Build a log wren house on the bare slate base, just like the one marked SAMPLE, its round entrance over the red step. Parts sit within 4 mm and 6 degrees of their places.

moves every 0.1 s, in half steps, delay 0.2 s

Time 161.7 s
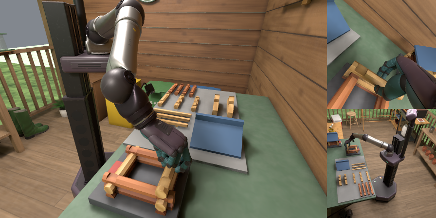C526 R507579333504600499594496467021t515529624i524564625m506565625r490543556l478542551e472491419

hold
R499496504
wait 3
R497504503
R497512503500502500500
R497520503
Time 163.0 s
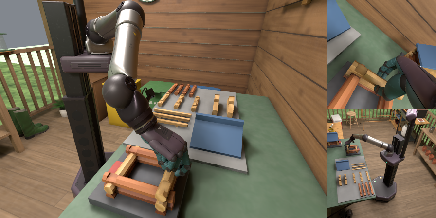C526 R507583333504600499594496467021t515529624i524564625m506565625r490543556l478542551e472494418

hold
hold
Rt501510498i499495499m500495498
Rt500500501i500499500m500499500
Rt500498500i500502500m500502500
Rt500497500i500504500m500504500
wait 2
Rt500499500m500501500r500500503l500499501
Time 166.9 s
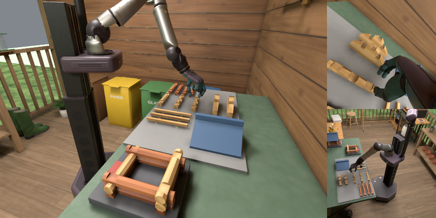C526 R546583465504600498595496468031t515524624i524570625m506570625r490540566l479538559e488460513

R504524514e508528521
Re505512507
R499500499
hold
hold
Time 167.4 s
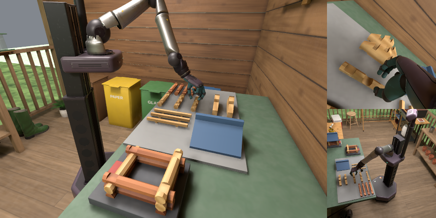C526 R548589470504600498595495468031t515524624i524570625m506570625r490540566l479538559e490466518

hold
hold
R498500496
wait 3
R500510497
R500522497
R500536497
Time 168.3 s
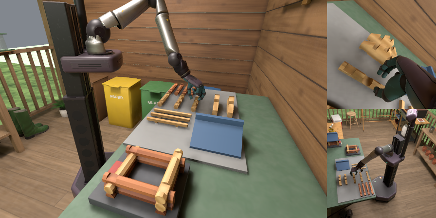C526 R548589469504600498595495468031t515524624i524570625m506570625r490540566l479538559e490467518

R501540499
R499538499
R499530499
R499518499
hold
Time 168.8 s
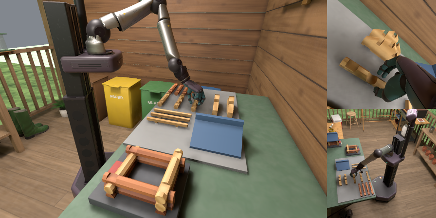C526 R548598469504600498595496468031t515524624i524570625m506570625r490540566l479538559e494475519

hold
hold
Rt500505500i500495500m500495500
hold
Ri500495500m500495500
Rt499500500i499500500m500499500
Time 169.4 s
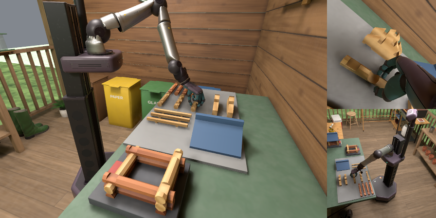C526 R548598469504600498595495468024t515527624i524567625m506566625r490540566l479538559e494476519

Rt500508498i499497499m500496498r500500499l500501500
Rt501516495i499493498m500493497r500500497l501501498
R497496497t502522493i499490497m500490496
R494482492r500500497l501501497
R488464481i498490497m499490496r500500497e491468486
R475448456l500500498e491452468
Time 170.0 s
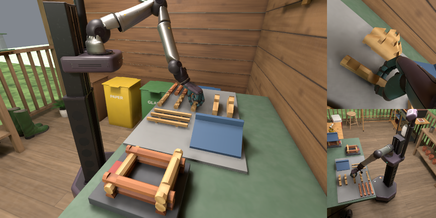C526 R548598469504600498595496468021t515529624i524565625m507565625r490540563l479540557e494475519

R461442433r500500497l500500498e491446450
R448444411e495446434
R440450399r500501497l500501498e497454425
R435458392e501464421
R434464391r500501497l500501498e502472416
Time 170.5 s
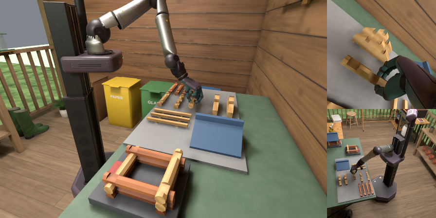C526 R541587457504600498595495468021t515529624i523565625m506565625r490540560l479540554e492464508

R434470391e503480415
R434472388e502486413
R434476388r500501499l500501499e502492413
R432478387e500496412
R434480388e499502411
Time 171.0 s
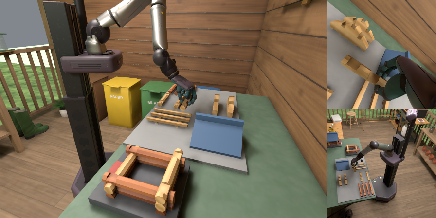C526 R526579430504600498595495468021t515529624i523565625m506565625r490542556l478542551e493460490

R434480388e496506411
R432484389e493510411
R431484388e492514410
R431486388e489518410
R432486387e486522410
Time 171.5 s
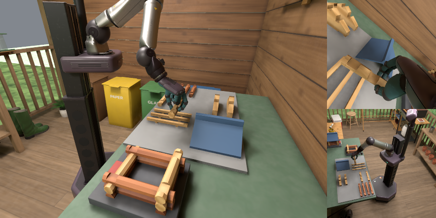C526 R513576408504600499595496468021t515529624i523565625m506565625r490542556l478542551e492461470

R434490388e483526410
R434490388500502500500e479530409
R432492389e476532412
R432494389
R431496388
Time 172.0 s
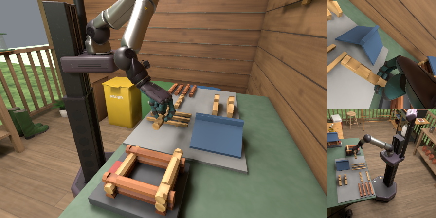C526 R497574380504600499595496468021t515529624i523565625m506565625r490542556l478542551e488467450

R431498388
R432502389
R434504391
R434510393
R437514402
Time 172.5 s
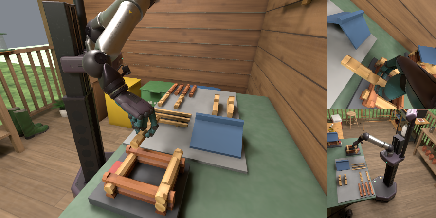C526 R482574355504600499595496468021t515529624i523565625m506565625r490542556l478542551e479476430

R450522424t500520493i500490497r499501500
R467524447
R483520474
R492508491
hold
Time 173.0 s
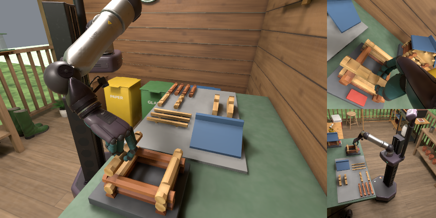C526 R473578339504600499594496468021t514529624i524565625m506565625r490543556l478542551e469486418

hold
Rt502520494
hold
hold
R499498504
hold
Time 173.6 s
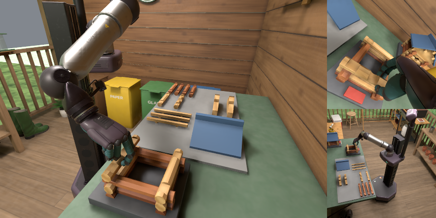C526 R472579338504600499594496467021t514529624i524565625m506565625r489543556l478542551e469486417

hold
hold
R499500504503504500500t503520493
R499502504504506498500
R497506503504506498500
R497510503
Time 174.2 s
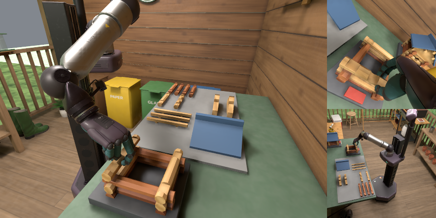C526 R472579339504600499594496466021t514529624i524565625m506565625r489543556l478542551e469486418

R499516501
R499520501
R499522501
R499520504
R499512504
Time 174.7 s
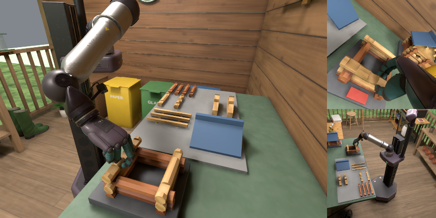C526 R472582339505600501593496464021t515529624i524565625m506565625r489543556l478542551e468489417

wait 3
Rt504520494
Rt502510498i499495499m500495499
Rt499500500i500499500m500499500
Rt500498500i500502500m500502500
Rt500497500i500504500m500504500
hold
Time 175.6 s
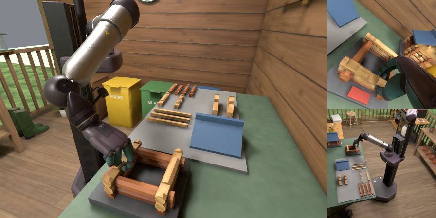C526 R472585339505600501593496464025t514527624i524566625m506567625r489543556l478542551e468489416

Ri500502500
Rt500498500r500500503l500500502
Rr500500504l501498505
R500488503r500499504l501496505
R500468503i499501500r501497504l501498505
R507446519500498500500r500498504l500500503
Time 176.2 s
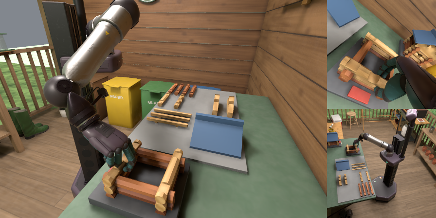C526 R472585339505600501593496464030t514525624i524569625m506570625r490543559l478541554e468489417

R519432548r500498503l500500503
R533434580r500500502
R546446605r500500502e556428584
R551464617e557434593
R553476624e553440597
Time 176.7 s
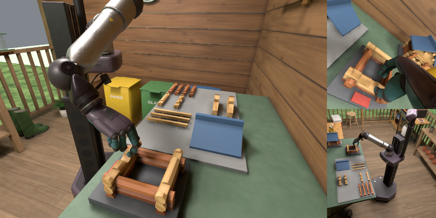C526 R477572351505600500594496465031t514524624i523570625m506570625r490540565l478539559e475476427

R552484626r500500501
R553490627500498503500
R553496627
R553498627
R552500626
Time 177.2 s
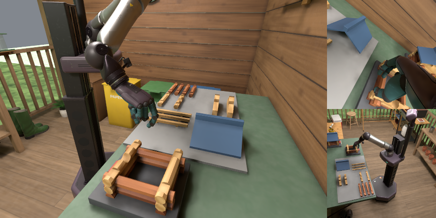C526 R490569378504600500594496465031t514524624i523570625m506570625r490540566l478539559e485464449

R552502626e515464601
R552504626e512470601
R553506627e506472602
R553508627501498501500e499472601
R552508626e495476599
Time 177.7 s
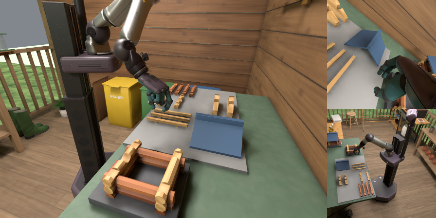C526 R502569406504600500594497466031t514524624i523570625m506570625r490540566l478539559e488456471

R552510626e492480600
R553510624e489482600
R553512624499500501500e485488599
R553512624e480490598
R552514626500498503500e477496595
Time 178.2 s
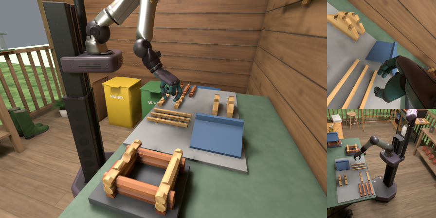C526 R514572434503600500594497466031t514524624i523570625m506570625r490540566l478539559e486452493

R553514624
R553516624
R553516624
R551516623
R551518623e472518582
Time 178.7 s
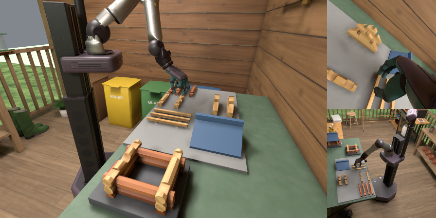C526 R526575462501600500594499467031t514524624i523570625m506570625r490540566l478539559e481451513

R553518621e474522578
R553520624500498500500e476524572
R551520623e478524564
R553520621e481526558
R551522620499500501500e483530552
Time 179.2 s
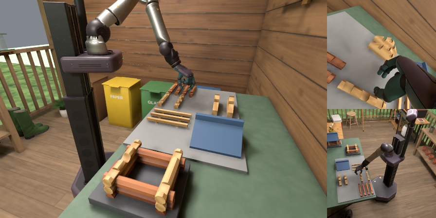C526 R539580489501600500595499468031t514524624i523570625m506570625r490540566l478539559e475456529

R553522621e487534548
R551524620e494540543
R550524616e498540538
R543524602501498501500e502540531
R533522580e504538525
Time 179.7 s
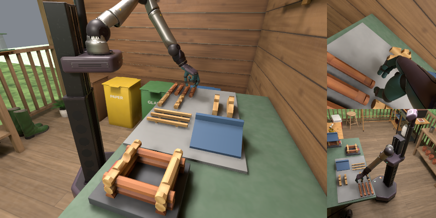C526 R549584513500600499595500467031t514524624i523570625m506570625r490540566l478539559e473463540

R523518552e504528517
R510510525e502516510
Re502508504
hold
hold
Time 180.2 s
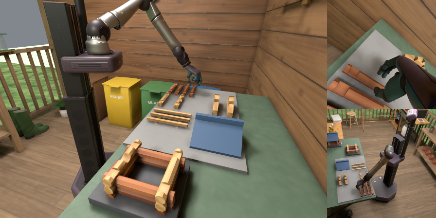C526 R555589528500600500595500468031t514524624i523570625m506570625r490540566l478539559e473468543

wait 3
R498498496
R498498493
hold
hold
R499498499
hold
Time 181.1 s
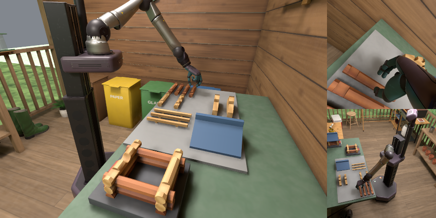C526 R555589527500600500595500468031t514524624i523570625m506570625r490540566l478539559e474468543

R499500499
R499508499
R499520499
R499534499
R497540497
R497538497
R497530497
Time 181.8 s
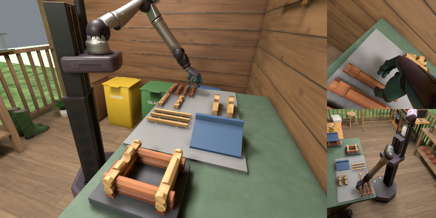C526 R556593527500600500595500468031t514524624i523570625m506570625r490540566l478539559e475473545

R499518499
hold
hold
hold
Rt501504500i500496500m500495500
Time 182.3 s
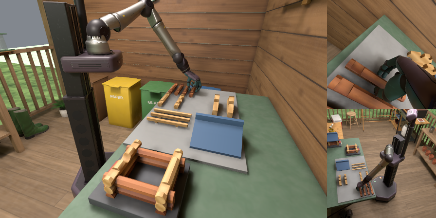C526 R555598527500600500595500468031t514524624i523570625m506570625r490540566l478539559e476477546

hold
Rt500504500i500496500m500495500
Rt500499500i500496500
Ri500496500m500500499
Rt500503499i500499500m500498499
Rt501513497i500498499m500495498r500500498l501500499
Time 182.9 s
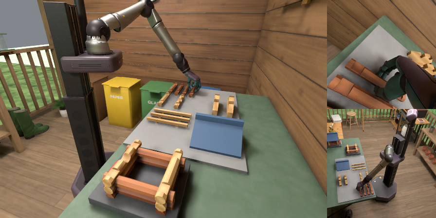C526 R555598527500600500595500468025t515526624i524565625m506565626r490540566l478539559e476477546

Rt502520495i499494498m499491497r500500497l501500497
R498498496t502522493i499491497m499489496
R496486486500504500500t502520494i499490497r500500497l501500497
R497470470500508500500r500500497l501501497
R494454441501518499500m500489496
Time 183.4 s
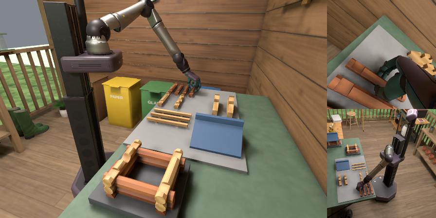C526 R555598527500600500595500468021t515529624i524565625m506564625r490540563l479539556e476476546

R493446411501528499500r500500497l500500498
R487448387500536500500l500500498
R487452376500540500500r500501497l500500498
R485458369500542500500e517464454
R483462368500542500500
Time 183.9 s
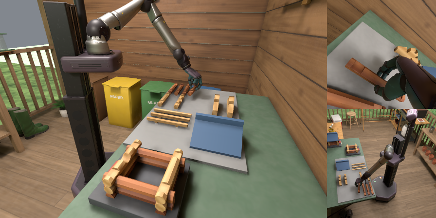C526 R554588508500600500586500449021t515529624i524565625m507564625r490540559l479540553e476468540

R481466368500540500500r500501499l500501499
R476466367499540501500
R476468367500540500500
R473470367500540500500r499501499l500501499
R472472369500540500500
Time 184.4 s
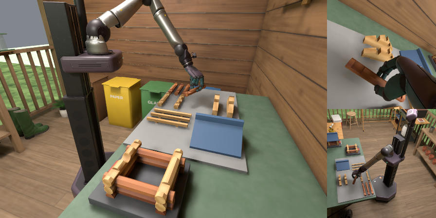C526 R550581482500600500568500427021t515529624i524564625m507564625r490541557l479541551e481461528

R471474367500540500500
R468476367499538501500
R465476368500536500500
R464476369500534500500e520488427
R461478369500534500500e519490424
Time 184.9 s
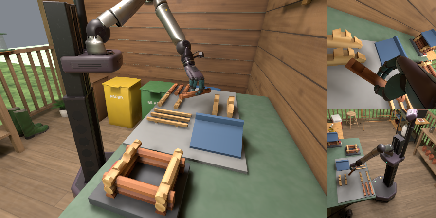C526 R544575453500600500543500410021t515529624i524564625m507564625r490542556l478542551e486458515

R460478371499534501500e517494424
R457480371499532501500
R455480372499530499500
R453480373499530499500
R450482373500528500500
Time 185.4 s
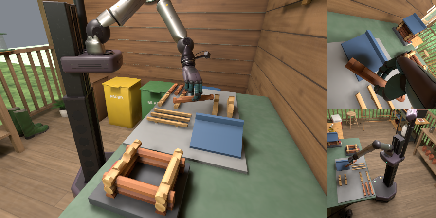C526 R536571424500600500519500402021t515529624i524564625m507564625r490542556l478542551e489456497

R448484374500528500500
R446484374500526500500
R444484376499524499500
R441484376499522499500
R440486378500522500500
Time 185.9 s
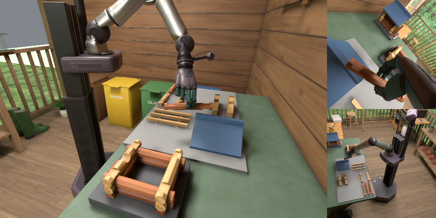C526 R525567396500600500497500400021t515529624i524564625m507564625r490542556l478542551e490457479

R439488379500520500500
R436490379500518500500
R435492381500516500500
R435492381499516499500
R432494381497514500500
